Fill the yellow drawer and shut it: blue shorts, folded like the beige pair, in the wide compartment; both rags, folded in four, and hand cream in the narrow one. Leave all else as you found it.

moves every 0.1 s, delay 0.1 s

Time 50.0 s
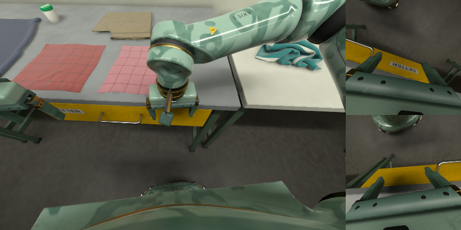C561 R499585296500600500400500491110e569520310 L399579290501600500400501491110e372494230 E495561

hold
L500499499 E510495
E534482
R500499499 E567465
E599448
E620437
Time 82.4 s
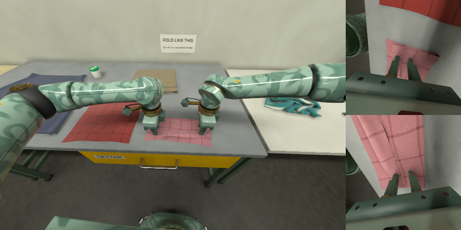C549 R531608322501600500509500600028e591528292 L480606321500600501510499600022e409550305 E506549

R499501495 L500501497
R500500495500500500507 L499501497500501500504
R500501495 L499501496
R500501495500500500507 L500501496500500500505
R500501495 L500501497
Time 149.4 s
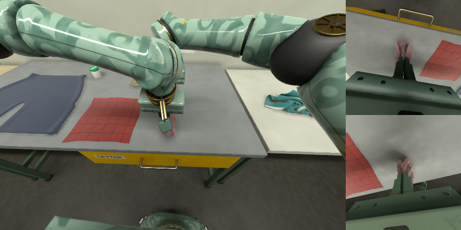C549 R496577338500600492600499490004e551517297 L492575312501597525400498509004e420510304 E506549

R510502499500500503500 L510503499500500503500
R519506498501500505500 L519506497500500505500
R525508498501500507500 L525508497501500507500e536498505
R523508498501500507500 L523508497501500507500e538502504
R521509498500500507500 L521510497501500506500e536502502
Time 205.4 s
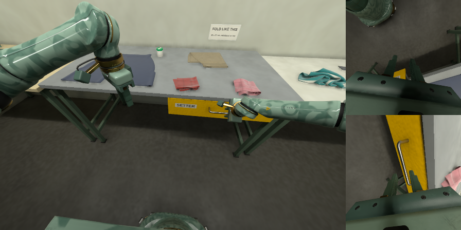C549 R575622361507579561510439579031e611543279 L457571328501600500430501572034e394537298 E506549

hold
hold
R500499501500500500500
hold
R500503503
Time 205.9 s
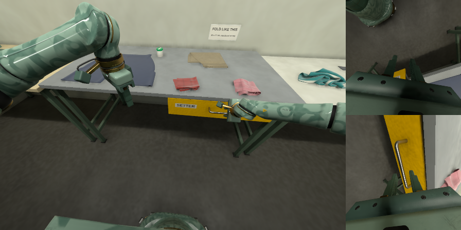C549 R576623363506578563508437577031e611545279 L457571328501600500430501572034e394537298 E506549

R500511508
R501517512
R501518513
R501515512
R501511509
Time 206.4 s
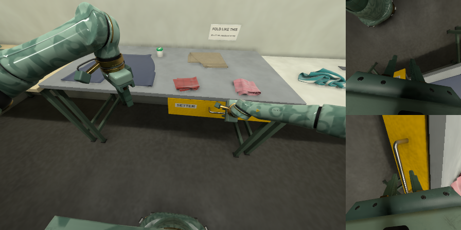C549 R576630368506578562508437578031e606549282 L457571328501600500430501572034e394537298 E506549

R501509507
R501508506
R501506504
R500502502
hold
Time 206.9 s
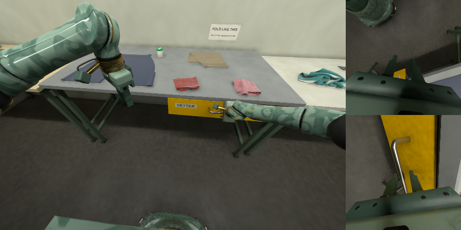C549 R576635372506578562508437578031e602554284 L457571328501600500430501572034e394537298 E506549

hold
R500499500500500500469
hold
hold
hold
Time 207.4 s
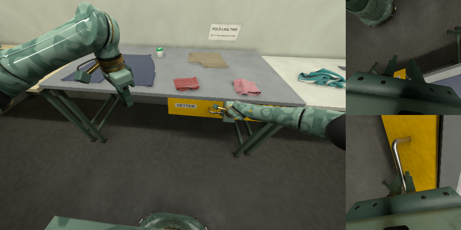C549 R576636372506578562508438578012e602554284 L457571328501600500430501572034e394538298 E506549

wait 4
R500497500
R500497497
R499497495
R499497493500500500500
R499497492
R499497492
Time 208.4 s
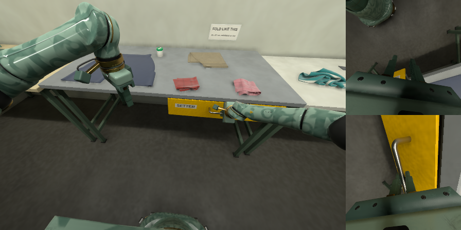C549 R576636370507578562508437578012e603554283 L457571328501600500430501572034e394537298 E506549

R499497492
R499497492499500500500
R499497492
R499497492
R500497493
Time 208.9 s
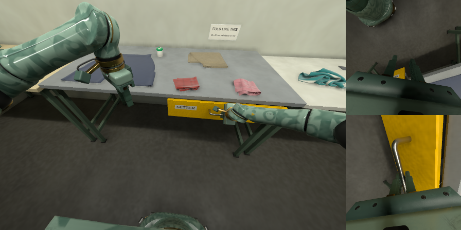C549 R576636367507578562508438578012e605553282 L457571328501600500430501572034e394537298 E506549

R500497493
R500497494
hold
hold
R499497489497500500500
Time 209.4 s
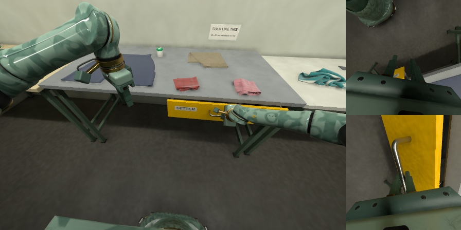C549 R576636365507578562508438578012e606553281 L457571328501600500430501572034e394537298 E506549

R498497480495500501500
R498497476495500501500
R499497477495500500500e507490496
R499497478494500500500
R499497478494500500500
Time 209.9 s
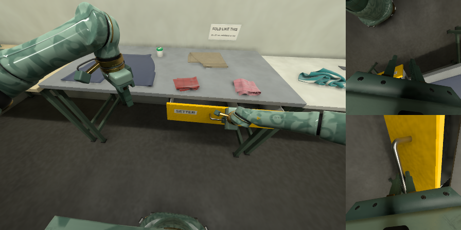C549 R575636356506583556509444582012e610550279 L457571328501600500430501572034e394537298 E506549

R499497476495500500500
R499497475495500500500
R499497475495500500500
R499497475495500500500
R499497474495500500500
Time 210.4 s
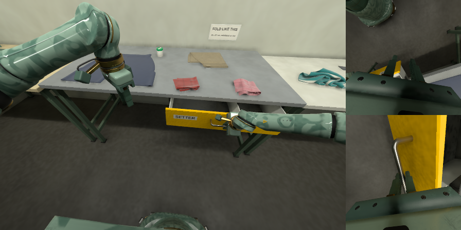C549 R573636345505588548509452587012e613547276 L457571328501600500430501572034e394537298 E506549

R499498474495500500500
R499498474494500500500
R499498476494500500500
R500498484
hold
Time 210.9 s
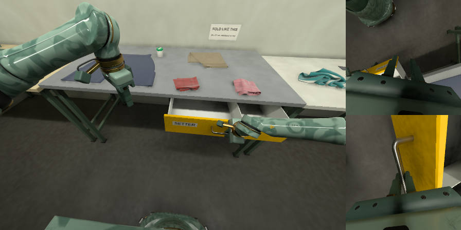C549 R572636332504592539510461591012e617546272 L457571328501600500430501572034e394537298 E506549

hold
hold
R501498490498500500500e502495499
R500499481496500500500
R500499476496500500500
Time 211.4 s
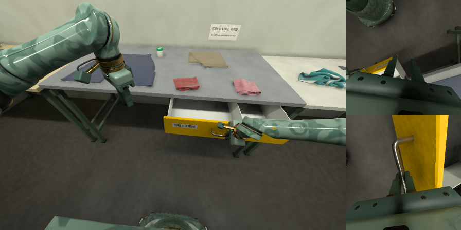C549 R571636328504593537510463592012e617545272 L457571328501600500430501572034e394537298 E506549

R500500476496500500500
R500500476495500500500
R500500476495500500500
R500501476495500499500
R500501476495500499500
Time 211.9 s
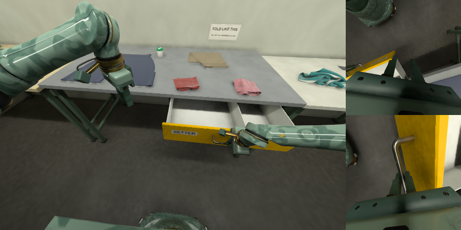C549 R570635317503595531510469595012e620544269 L457571328501600500430501572034e394537298 E506549

R500502476495500499500
R501502477495500500500
R501502484
hold
R503502497
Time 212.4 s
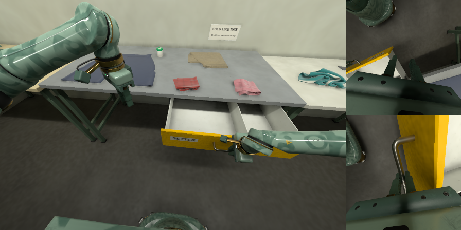C549 R569636308502597526510474596012e622544266 L457571328501600500430501572034e394537298 E506549

hold
R503502497
R503502495498500499500
R502502492
R502503491498500499500
R502503491497500499500
R502503491
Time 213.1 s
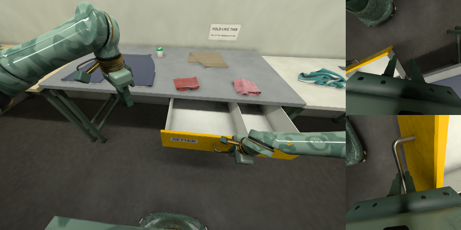C549 R569635307502597525510475596012e623544266 L457571328501600500430501572034e394537298 E506549

R502503491
R502503490498500499500
R502504490497500499500e499497502
R502504491
R502504491497500499500
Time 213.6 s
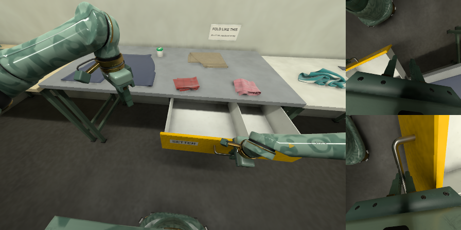C549 R569636303502597523510477597012e623543266 L457571328501600500430501572034e394537298 E506549

R502504490
R502504490
R502505490497500499500
R502505491
R502505491
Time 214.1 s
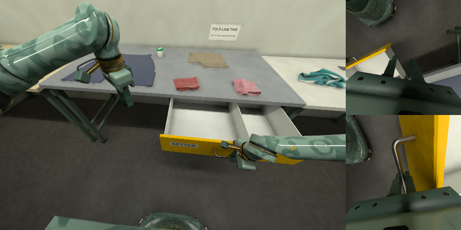C549 R568636300502598520510480597012e623543265 L457571328501600500430501572034e394537299 E506549

R502505491498500499500
R502505490497500499500
R502506490
R502506490497500499500
R502506490
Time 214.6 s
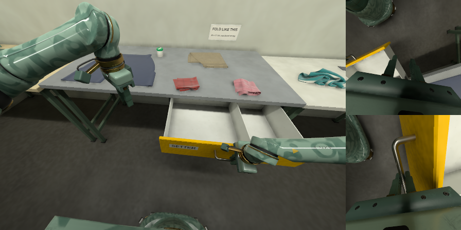C549 R568636297503598519510481598012e624543265 L457571328501600500430501572034e394537299 E506549

R502506490497500500500
R502506490
R502506490
R502506490497500499500
R502506490
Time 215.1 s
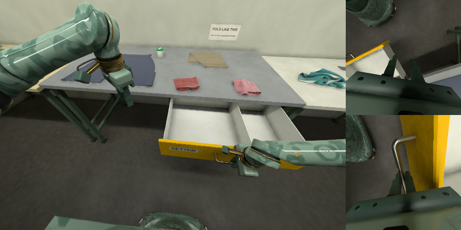C549 R567636294502598517511483598012e624543264 L457571328501600500430501572034e394537298 E506549

R502506491
R502506490497500500500
R502506490
R502506490
R502506491498500499500
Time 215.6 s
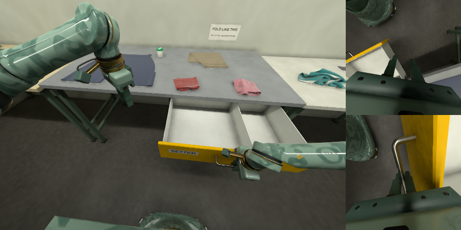C549 R567636290502599515511485598012e625544263 L457571328501600500430501572034e394537298 E506549

R502506491497500499500
R502506491
R502506490
R502506490498499500500
R502506490497499500500
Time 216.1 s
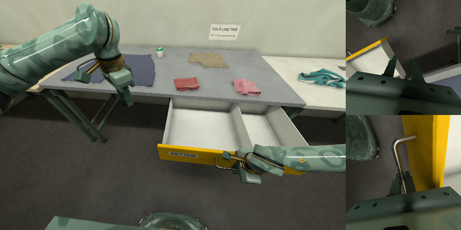C549 R567636287502599514511486598012e625544262 L457571328501600500430501572034e394537298 E506549

R502506491
R502506490
R501506490497500499500
R501506490
R500500500500500500500
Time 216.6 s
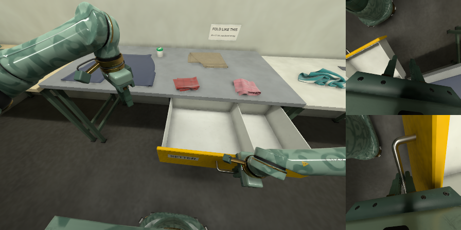C549 R566636284502599512511488599012e625544262 L457571328501600500430501572034e394537299 E506549

hold
R501500503
hold
hold
hold
R500500500500500500500
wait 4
R500500500500500500510
R500500500500500500505
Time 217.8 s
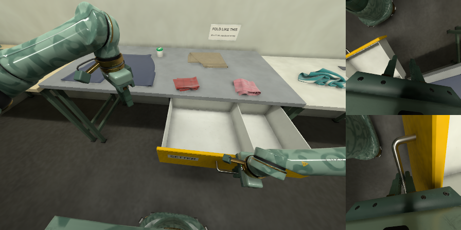C549 R566636284502599512511488599012e625544262 L457571328501600500430501572034e394537298 E506549

hold
hold
R500500499500500500513
hold
hold
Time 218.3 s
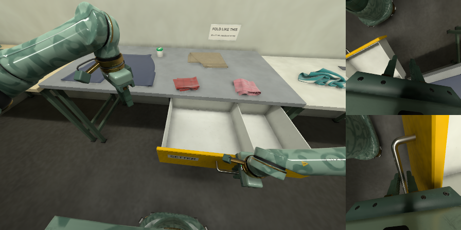C549 R566636284502599512511488599030e625544262 L457571328501600500430501572034e394537298 E506549

hold
R500493499
R500481498
R500473497
R500472497
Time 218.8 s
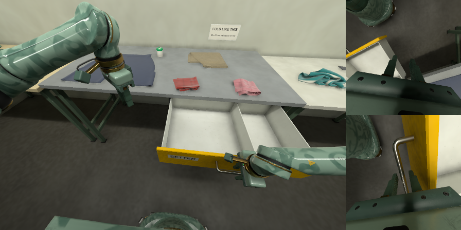C549 R566631284502599512511488599030e626542260 L457571328501600500430501572034e394537298 E506549

R500469501499503500505
R501464510495508501500
R502461516493511502510
R502459518492513502500
R499463518494514502512
